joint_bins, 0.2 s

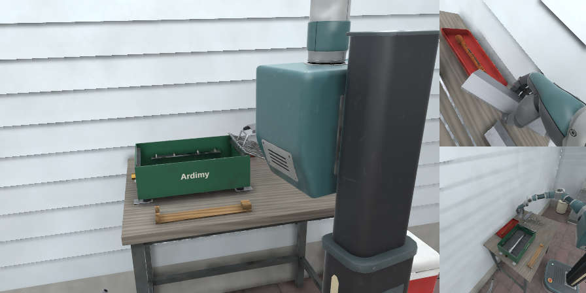R joints 97 51 -108 75 96 -41 9, 687 -261 916, 0 7 -100, 96 27 2, 51, tips 15 12 124, 21 78 125, 4 78 125, -12 78 122, -27 81 109. Torso joints 645. Base. Camera -483 444 1284, 87 -37 -32, -40 -92 -3

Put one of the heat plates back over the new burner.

133 128 138 142 136 116 111 95 128 128 128 128 128 128 128 128 128 128 128 128 128 128 128 128 128 128 128
